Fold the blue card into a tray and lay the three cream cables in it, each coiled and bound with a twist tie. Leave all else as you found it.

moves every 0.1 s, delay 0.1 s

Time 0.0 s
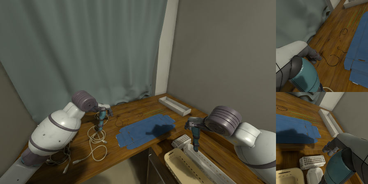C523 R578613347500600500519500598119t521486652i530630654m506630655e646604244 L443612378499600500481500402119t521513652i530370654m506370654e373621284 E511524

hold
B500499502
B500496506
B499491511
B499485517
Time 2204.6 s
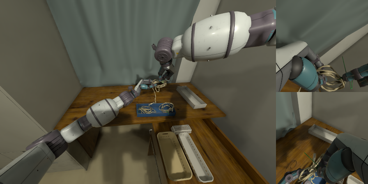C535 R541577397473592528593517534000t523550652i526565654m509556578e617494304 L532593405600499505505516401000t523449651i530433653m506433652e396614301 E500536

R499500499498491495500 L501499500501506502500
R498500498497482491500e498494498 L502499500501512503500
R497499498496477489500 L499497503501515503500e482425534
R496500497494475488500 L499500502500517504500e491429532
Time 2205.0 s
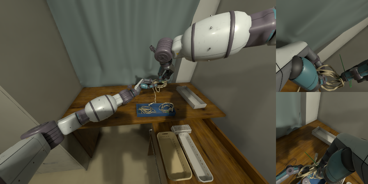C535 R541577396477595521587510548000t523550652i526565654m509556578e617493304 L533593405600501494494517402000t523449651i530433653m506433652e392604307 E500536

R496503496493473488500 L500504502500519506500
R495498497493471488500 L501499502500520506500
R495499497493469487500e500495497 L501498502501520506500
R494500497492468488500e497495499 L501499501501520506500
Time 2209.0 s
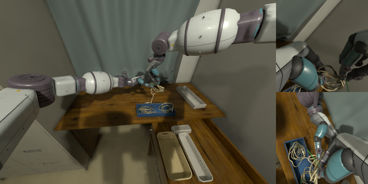C535 R533578391540591488449533580000t522550652i526566654m509556578e612495308 L527593400582522447445504417000t523448651i530433653m506432652e396552327 E500536

Lt498522502i500480502m500481502
L501500501t498525502i500479501m500480502
Lm500488501
Lt500507500i500495500m500496500
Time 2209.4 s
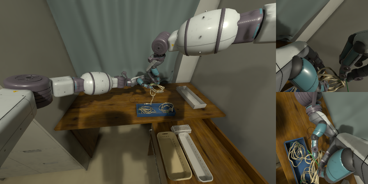C535 R533578391540591488449533580000t522550652i526566654m509556578e612495308 L526593400584522450448504415030t521466653i530416654m506415654e394553326 E500536

Lt500501500
hold
Li500501500
hold
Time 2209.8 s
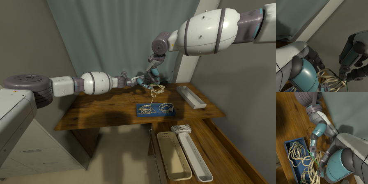C535 R533578391540591488449533580000t522550652i526566654m509556578e612495308 L526593400583522450448504415041t521473653i530411654m506411654e394553326 E500536

hold
hold
hold
hold
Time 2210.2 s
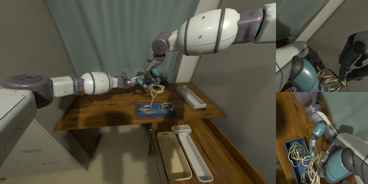C535 R533578391540591488449533580000t522550652i526566654m509556578e612495308 L526593400583522450448504415041t521473653i530412654m506411654e394553326 E500536

hold
hold
hold
hold
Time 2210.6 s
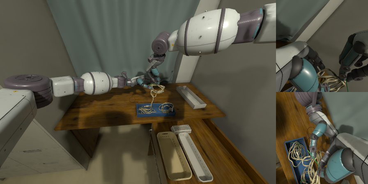C535 R533578391540591488449533580000t522550652i526566654m509556578e612495308 L526593400583522450448504415041t521473653i530412654m506411654e394553326 E500536

hold
hold
hold
L499500501
L494499504
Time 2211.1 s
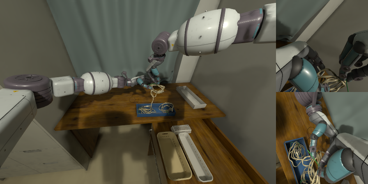C535 R533578391540591488449533580000t522550652i526566654m509556578e612495308 L526593400583522450448504415041t521473653i530412654m506411654e394553326 E500536

L488497507
L485496509
L485496509
L485496508
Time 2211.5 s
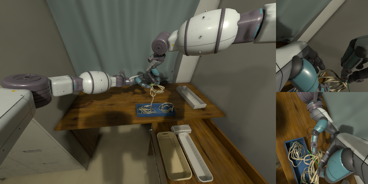C535 R533578391540591488449533580000t522550652i526566654m509556578e612495308 L522592403583523450448504415041t521473653i530412654m506411654e393552325 E500536

L486496508
L486498506501499501500
L486500503501498502500
L486501500501496503500
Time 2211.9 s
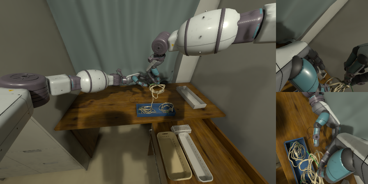C535 R533578391540591488449533580000t522550652i526566654m509556578e612495308 L516591406584523450448504415041t521473653i530412654m506411654e392551325 E500536

L486503497501496504500
L487506493501495505500
L487509491501493506500
L488511487501492507500
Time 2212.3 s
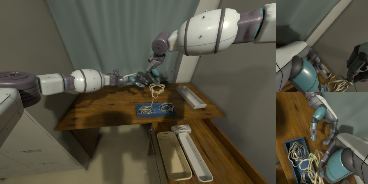C535 R533578391540591488449533580000t522550652i526566654m509556578e612495308 L511593405585528456453503412041t521473653i530412654m506411654e385548321 E500536

L488513484502491508500
L489516481502490509500
L490517479502489510500
L491517477503489511500
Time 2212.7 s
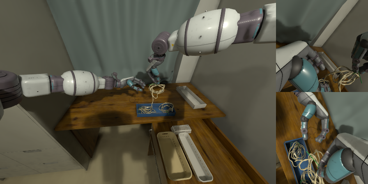C535 R533578391540591488449533579000t522550652i526566654m509556578e612495308 L506599399587539468465500406041t521473653i530412654m506411654e376543315 E500536

L491519477503489511500
L491519477502488511500
L491518478502489510500
L494510486501493507500e494491494
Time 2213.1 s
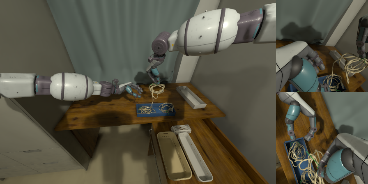C535 R533578391540591488449533579000t522550652i526566654m509556578e612495308 L502607391584552484482500402041t521473653i530412654m505411654e369536309 E500536

L498505495e498497498
Le501498501
hold
hold
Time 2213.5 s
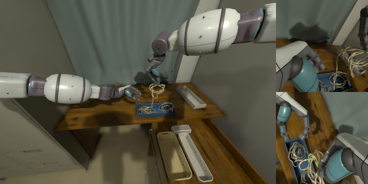C535 R533578391540591488449533580000t522550652i526566654m509556578e613495308 L500609387581557490488500401041t521473653i530412654m506411654e367533307 E500536

hold
hold
hold
hold
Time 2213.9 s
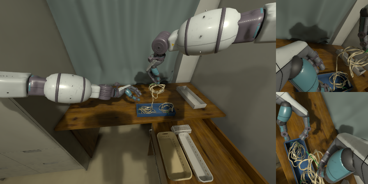C535 R533578391540591488449533580000t522550652i526566654m509556578e612495308 L500609387581557490488500401041t521473653i530412654m506411654e367533307 E500536

hold
hold
hold
hold
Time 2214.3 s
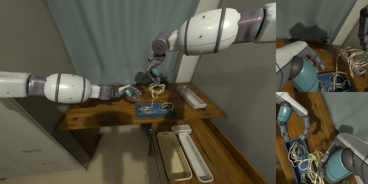C535 R533578391540591488449533580000t522550652i526566654m509556578e612495308 L500610387581557490488500401041t521473653i530412654m506411654e367533307 E500536

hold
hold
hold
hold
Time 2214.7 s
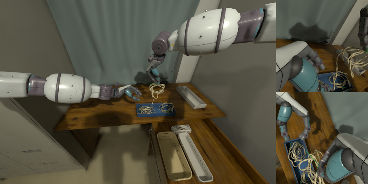C535 R533578391540591488449533580000t522550652i526566654m509556578e613495308 L500609387581557490488500401041t521473653i530412654m506411654e367533307 E500536

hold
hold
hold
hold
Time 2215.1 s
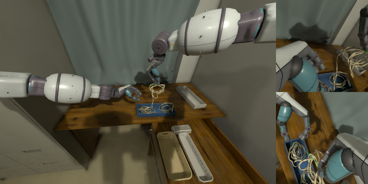C535 R533578391540591488449533580000t522550652i526566654m509556578e612495308 L500610387581557490488500401041t521473653i530412654m506411654e367533307 E500536

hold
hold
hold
R505505504 L499501500500500501500
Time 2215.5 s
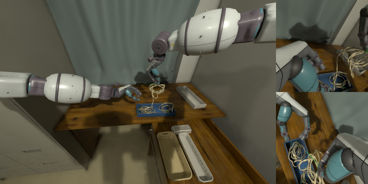C535 R533578391540591488449533580000t522550652i526566654m509556578e612495308 L500610387581557490488500401041t521473653i530412654m506411654e367533307 E500536

R510510509 L498502499501500503500
R513513511 L498502499501500503500
R513512511 L498502500500500503500
R512512511 L498502500500500504500
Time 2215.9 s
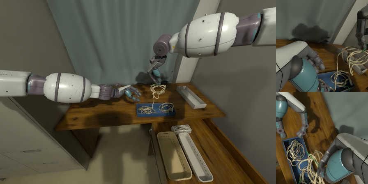C535 R535580393540591488449533580000t522550652i526566654m509556578e614497309 L500610387580559490488500401041t521473653i530412654m506411654e368531308 E500536

R512512511 L497502500501500504500
R512512511e502507502 L497502500501500504500
R512513511e500506503 L497503499500500504500
R512513511 L498501499500500503500
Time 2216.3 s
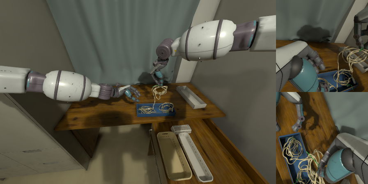C535 R540585398540591488449533579000t522550652i526566654m509556578e615501310 L498611387577563491488500401041t521473653i530412654m506411654e369527308 E500536

R512514510 L498504499500500503500
R512512511 L498503499501500504500
R511512510 L498501499501500504500
R510515508 L497502499500500504500
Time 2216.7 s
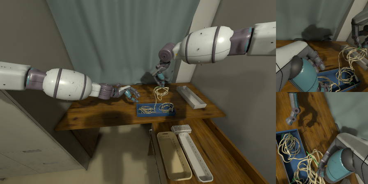C535 R546592403540591488449533580000t522550652i526566654m509556578e616504311 L497613387573567491488500401041t521473653i530412654m506411654e371523309 E500536

R508515507 L498503499500500504500
R505516505 L498503499500500505500
R503519503 L497504499500501506500
R501520501 L496504499501500506500
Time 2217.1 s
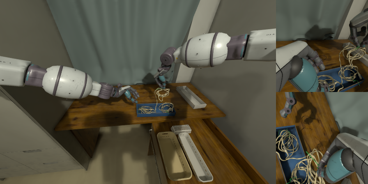C535 R550598406540591488449533580000t522550652i526566654m509556578e616508312 L496614386569572492488500401041t521473653i530412654m506411654e374518310 E500536

R500518500e498505503 L496504499501500505500
R500512499
R500503500 L498500500500500502500
L499501500500500501500
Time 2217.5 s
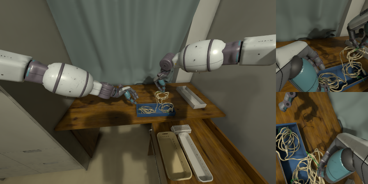C535 R550605406540591488449533579000t522550652i526566654m509556578e615511313 L494616386565576492488500401041t521473653i530412654m506411654e376513310 E500536

R500500500
L501500500
hold
hold
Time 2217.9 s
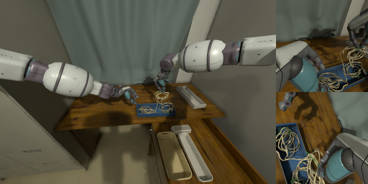C535 R550606406540591488449533580000t522550652i526566654m509556578e616511314 L494616386564577492488500401041t521473653i530412654m506411654e377512311 E500536

R500500500500502500500
R499501500499511503500
R499503500499521505500
R499504500499527506500
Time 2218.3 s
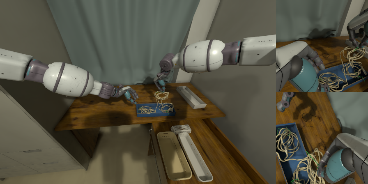C535 R550606406538591485454533582000t522550652i526566654m509556578e615511314 L494616386564577492488500401041t521473653i530412654m506411654e377512311 E500536

R499505499499528507500t501508497e498499501
R500505499500528507500e498496500
R500504498500527506500
R499504498499527506500
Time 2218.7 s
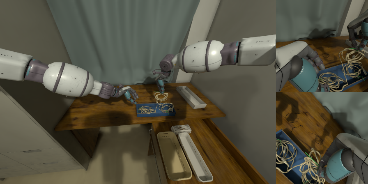C535 R549608405520594472486531594000t522550652i526566654m509556578e614511314 L494616386564577492488500401041t521473653i530412654m506411654e377512310 E500536

R499505498499527507500
R499506497499528507500
R499504497499528506500
R500504497499527506500e500500500
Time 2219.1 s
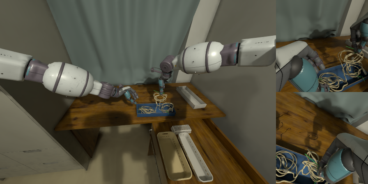C535 R548610404501595467516532593000t522550652i526566654m509556578e615512314 L494616386564577492488500401041t521473653i530412654m506411654e377512310 E500536

R499505497500527506500
R499505496499528507500e508510498
R499506495499528507500e511516498
R500507496499527506500e508511498
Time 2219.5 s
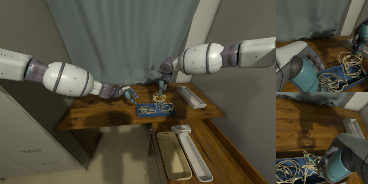C535 R546612403476593472552537577000t522550652i526566654m509556578e616513314 L494616386564577492488500401041t521473653i530412654m506411654e377512311 E500536

R499504496499527506500e504503498
R498505495499528507500e504503498
R499506495499528507500e505505498
R499506496499527506500e504503498
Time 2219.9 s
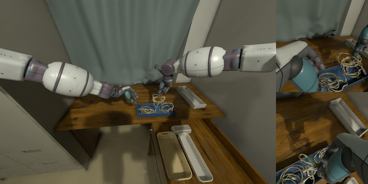C535 R545614401458589484574544551000t522550652i526566654m509556578e619517313 L494616386564577492488500401041t521473653i530412654m506411654e377512310 E500536

R500506496499527506500e504503498
R500506496499527507500e504502498
R501505497499526507500
R501503498499516504500
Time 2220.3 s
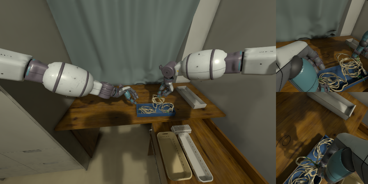C535 R544616400446584502583552518000t522550652i526566654m509556578e621518312 L494616386564577492488500401041t521473653i530412654m506411654e377512310 E500536

R500501499499506501500
hold
hold
hold
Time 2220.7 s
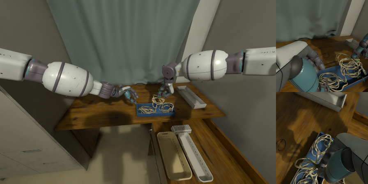C535 R544617400444582510583556505000t522550652i526566654m509556578e621518312 L494615386564577492488500401041t521473653i530412654m506411654e377512310 E500536

hold
hold
R500502499500511503500
R500504497500523506500
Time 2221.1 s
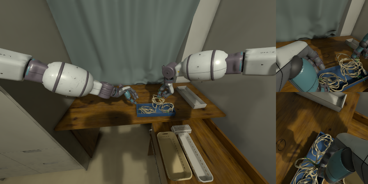C535 R544617400444582510583556506000t522550652i526566654m509556578e621518311 L494616386564577492488500401041t521473653i530412654m506411654e377512310 E500536

R500506496499528507500
R499505497499528507500e502502499
R498505497499527507500e501500499
R498505497499527507500
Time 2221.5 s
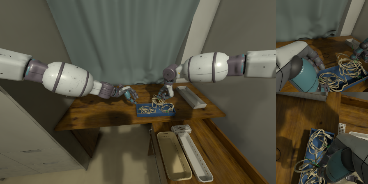C535 R544619400444577530574563476000t522550652i526566654m509556578e623520311 L494616386564577492488500401041t521473653i530412654m506411654e377512310 E500536

R498506497499527506500
R498506497499527506500
R498505497499528507500
R498505498498528507500e500500500
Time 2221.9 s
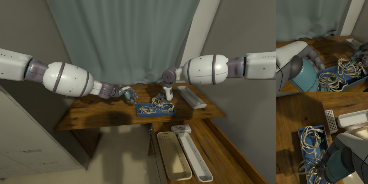C535 R543621400453573550553569450000t522550652i526566654m509556578e624521311 L494616386564577492488500401041t521473653i530412654m506411654e377512310 E500536

R497505498498527507500e497499502
R496505499499527507500
R496505498499527507500
R497505499499528507500
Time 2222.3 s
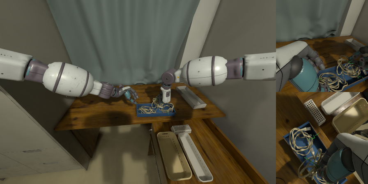C535 R543623400468569565522572434000t522550652i526566654m509556578e623521311 L494616386564577492488500401041t521473653i530412654m506411654e377512310 E500536

R497504500499528507500
R496504500499527507500e495497503
R496504500499527507500
R497504501499528507500
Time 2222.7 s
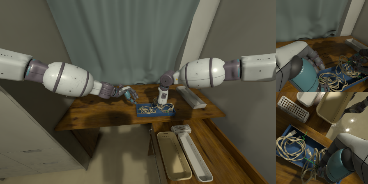C535 R542625400490568572487571431000t522550652i526566654m509556578e622521312 L494616386564577492488500401041t521473653i530412654m506411654e377512310 E500536

R497505500499528506500
R497505501499527506500 L500500500
R496504502499527507500
R497504501499526507500e501511502
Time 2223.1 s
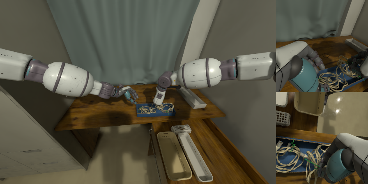C535 R542627400512569571454568442000t522550652i526566654m509556578e619521314 L494616386564577492488500401041t521473653i530412654m506411654e377512310 E500536

R499502501500516504500e504512500
R501501500500506502500
hold
hold
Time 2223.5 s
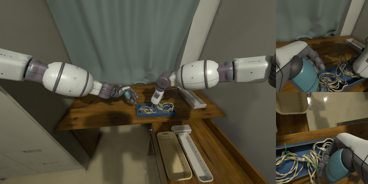C535 R542628400525571566437564455000t522550652i526566654m509556578e619524314 L494616386564577492488500401041t521473653i530412654m506411654e377512310 E500536

hold
hold
R495503497
R490507494
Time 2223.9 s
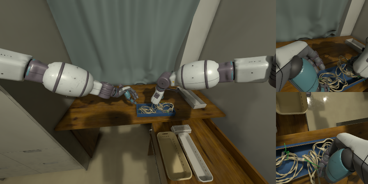C535 R542628400525571566437563455000t522550652i526566654m509556578e620524314 L494616386564577492488500401041t521473653i530412654m506411654e377512310 E500536

R487508493
R487507494
R489507494501497499500
R493508494501492498500
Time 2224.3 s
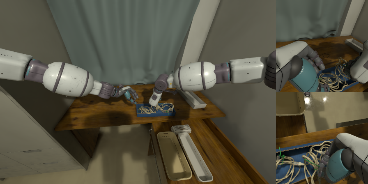C535 R537631398525571566437563455000t522550652i526565654m509556578e617525316 L494616386564577492488500401041t521473653i530412654m506411654e377512310 E500536

R499507495500485496500
R504506497500479495500
R508505498501475494500e507502496
R510505499501473494500e508501495
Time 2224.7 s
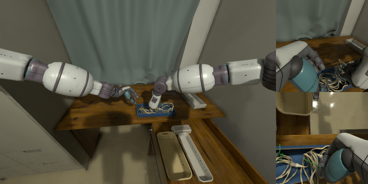C535 R536633396517570570447566447000t522550652i526565654m509556578e617526316 L494616386564577492488500401041t521473653i530412654m506411654e377512310 E500536

R511504500501472493500e508502495
R510505500501471493500e508504495
R510505500500471493500e506503496
R510505501501471492500
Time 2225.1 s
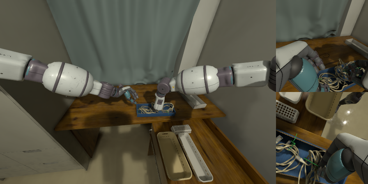C535 R539635396492568573483571432000t522550652i526565654m509556578e621527314 L494616386564577492488500401041t521473653i530412654m506411654e377512310 E500536

R511504502501471492500
R510505501501471493500
R509504502501471493500
R509504502501471493500e501499499
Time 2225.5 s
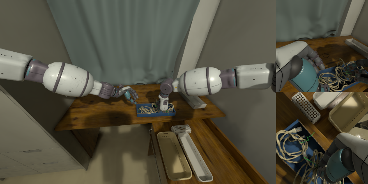C535 R542637396472569567515572432000t522550652i526566654m509556578e624529312 L494616386564577492488500401041t521473653i530412654m506411654e377512311 E500536

R509504502501471493500
R508503503501474493500
R504503502501483495500
R501501501
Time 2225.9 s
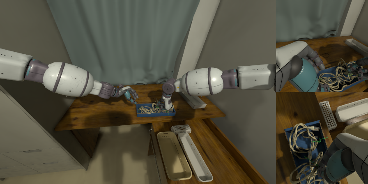C535 R545639396453572550551569449000t522550652i526565654m509556578e624529312 L494616386564577492488500401041t521473653i530412654m506411654e377512311 E500536

hold
hold
R502501501500489497500
R504502503500478495500
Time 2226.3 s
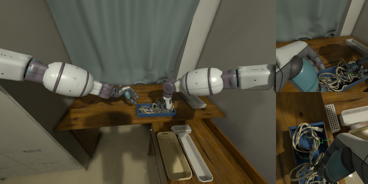C535 R545639396451573547556568453000t522550652i526565654m509556578e624529312 L494616386564577492488500401041t521473653i530412654m506411654e377512311 E500536

R506503504501473494500
R506504504501473493500e497498502
R505504503501473493500e496497503
R503502504501473493500e500506501
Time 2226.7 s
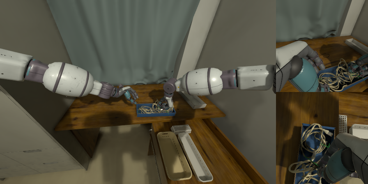C535 R547641397444577529574563476000t522550652i526565654m509556578e624530312 L494616386564577492488500401041t521473653i530412654m506411654e377512311 E500536

R503503504501473493500e502512500
R503502504501473493500e501508500
R504503503501472494500e498502502
R503504503501472494500
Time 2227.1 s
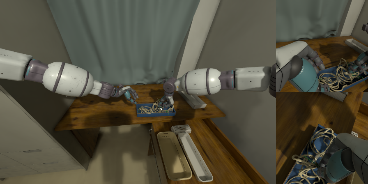C535 R549642397445583508583555508000t522550652i526565654m509556578e624533313 L494616386564577492488500401041t521473653i530412654m506411654e377512310 E500536

R502503504502473493500
R500501504502473493500
R499501503501473493500
R499501503501473494500
